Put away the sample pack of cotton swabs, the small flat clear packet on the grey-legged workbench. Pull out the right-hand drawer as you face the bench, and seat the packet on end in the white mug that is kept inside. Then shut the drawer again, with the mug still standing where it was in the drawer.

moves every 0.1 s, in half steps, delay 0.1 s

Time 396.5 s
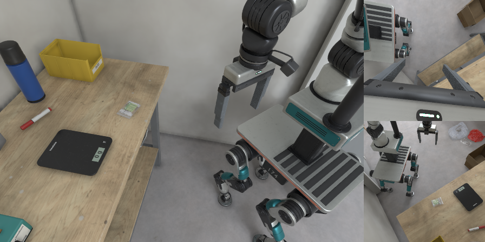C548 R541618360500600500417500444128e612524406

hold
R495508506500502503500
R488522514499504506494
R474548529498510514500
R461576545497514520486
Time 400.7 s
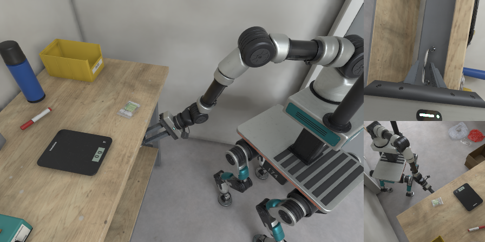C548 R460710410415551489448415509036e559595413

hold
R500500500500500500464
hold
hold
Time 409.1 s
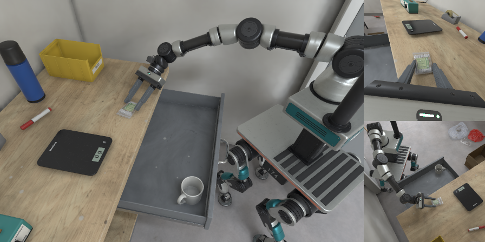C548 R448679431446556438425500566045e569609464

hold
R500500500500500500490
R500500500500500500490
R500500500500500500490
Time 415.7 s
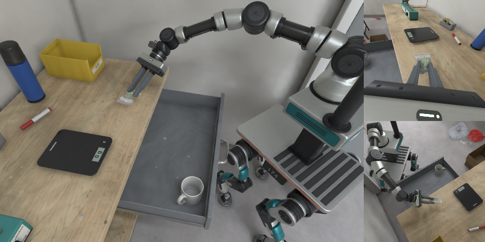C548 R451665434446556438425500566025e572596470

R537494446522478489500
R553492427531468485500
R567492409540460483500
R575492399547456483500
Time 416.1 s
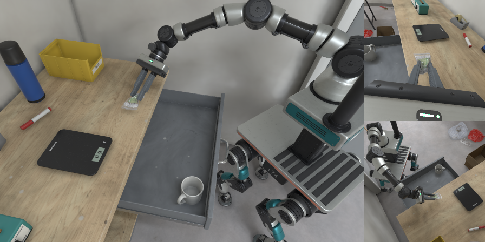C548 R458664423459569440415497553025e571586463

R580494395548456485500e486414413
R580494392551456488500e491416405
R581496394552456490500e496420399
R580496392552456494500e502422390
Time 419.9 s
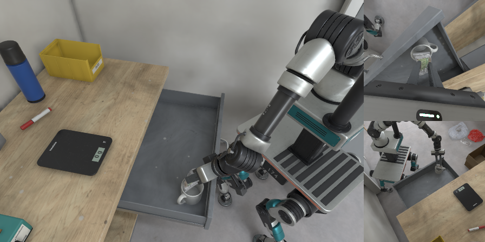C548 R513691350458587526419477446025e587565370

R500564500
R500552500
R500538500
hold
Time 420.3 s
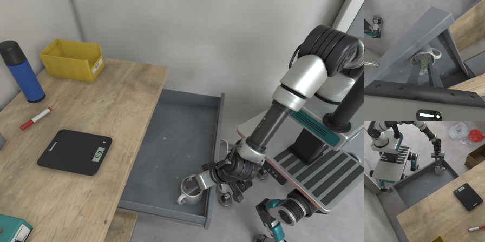C548 R513701350458587526419477446025e585572367

hold
hold
R500500500
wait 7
R502496499500500500509
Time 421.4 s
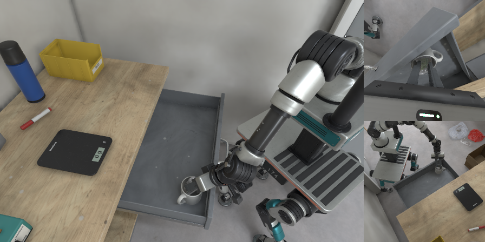C548 R513703350458587526419477446025e585572367

R505488496
R514468492
R526446488502498499521
R541420492506490495500
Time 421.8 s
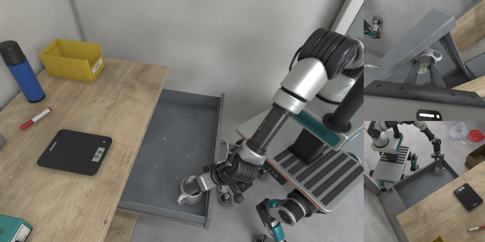C548 R514700349458587526419477446044e586571367

R553402501512480489500
R572398521518470484500
R593408539522460479500
R616434554527454476500
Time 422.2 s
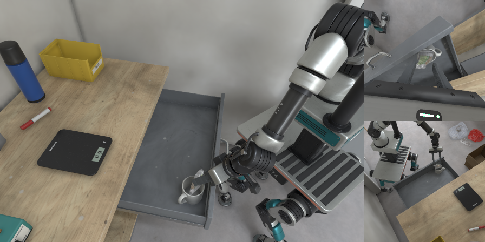C548 R523685350459587527425485436055e591558371

R630466559528450474495
R628512560528450474500
R614552558527448473478
R579594551527450473500e477534482
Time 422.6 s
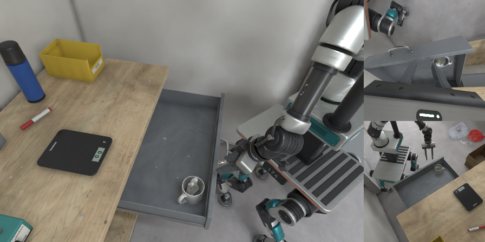C548 R545682360464589529449507415029e600544377

R542620541524452472479
R507628530521460477500
R483618520514470482493
R475590513507482490500
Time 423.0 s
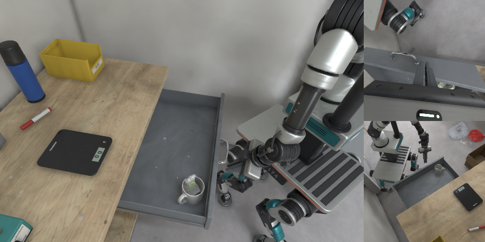C548 R549701366468589532473524407000e592557372

R477560509
R485532503
hold
hold
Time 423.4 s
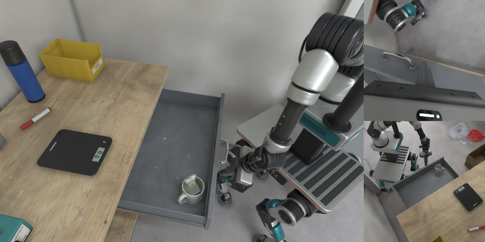C548 R546709367469590532477526406000e588563370

hold
hold
R496500501
R490500503
R475500506501500502500
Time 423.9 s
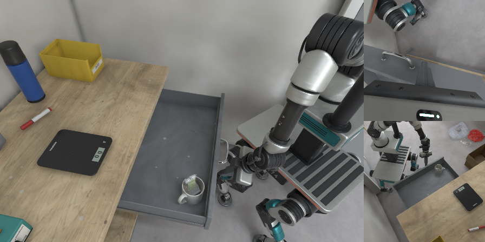C548 R546709367469590532477525406000e588563370

R459500508502498503500
R434500511503498508500
R410500516505496514500
R378500522506496522500
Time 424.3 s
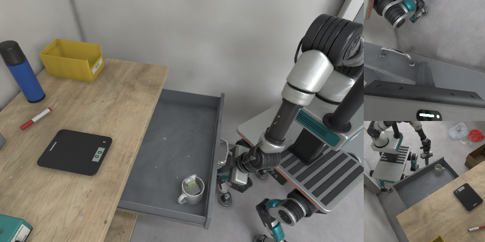C548 R540709368468589533477526406000e585566371

R358500526510494527500
R354498527511492532500
R351498527512492533500
R348498526512492533500
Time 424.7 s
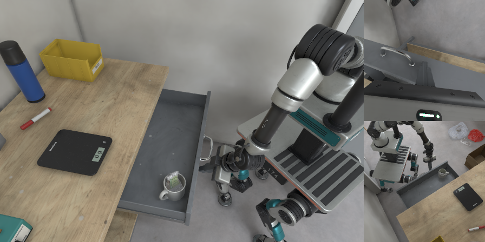C548 R522709372456583536476528407000e584571369

R348496526512492533500
R348496526512492533500
R350494525512492533500
R350494525510492530500
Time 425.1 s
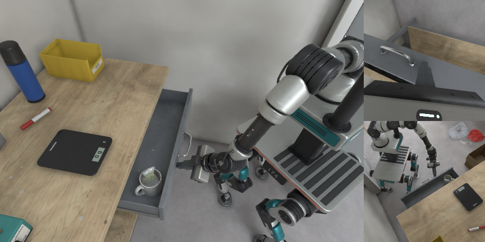C548 R499710376441571539475529408000e581583366

R352494524509492526500
R353494523505494521500
R360494522505496516500
R374494517
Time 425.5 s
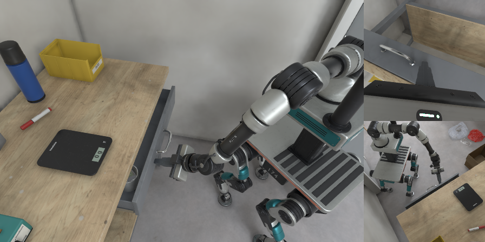C548 R473710381430558540473531409000e575601370

R390494516
R411494510
R429494507
R448494503
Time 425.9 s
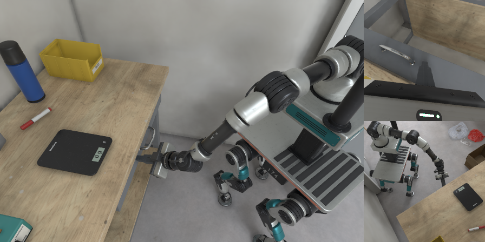C548 R456710384428556541473531409000e569613379

R461494501
R476498500500498503500
R488504504
hold
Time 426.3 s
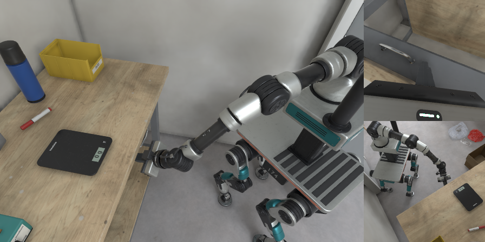C548 R451709385427556540473530409000e568618382

hold
hold
R500498497
R514492492
R540478483
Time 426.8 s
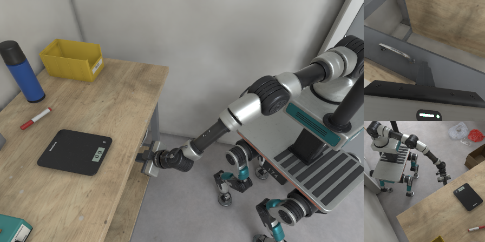C548 R451709385427555540473531409000e569616381

R568464475500500500540
R592450467500500500540
R601440466500500500540e544376441
R592444470500500497540e541392455
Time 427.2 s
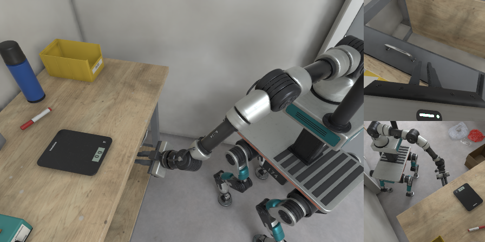C548 R461703380426555539474530408041e574599372

R574456479
R545474487500502497500
R522488494500502500500
R507496500
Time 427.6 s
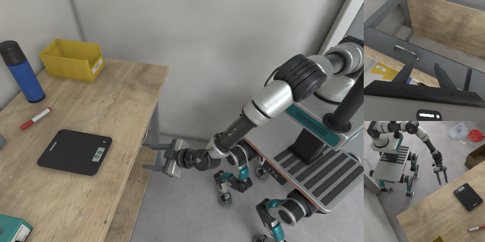C548 R472696377427556539474530408070e578589368

hold
hold
hold
hold
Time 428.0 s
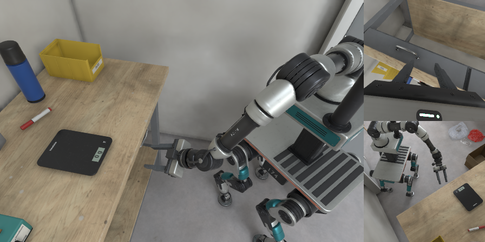C548 R473695377427555540473530408070e578589368

hold
hold
hold
hold
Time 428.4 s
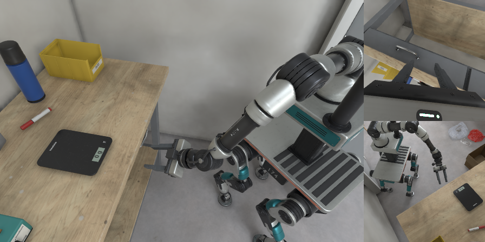C548 R473696377427555540473530409070e578589368

hold
hold
hold
hold
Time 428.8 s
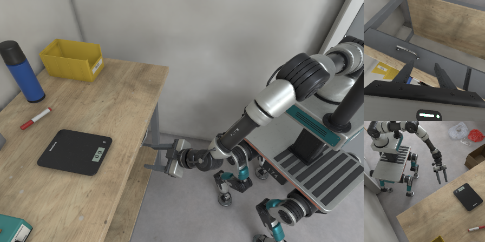C548 R473696377427555540473530409070e578589368

done
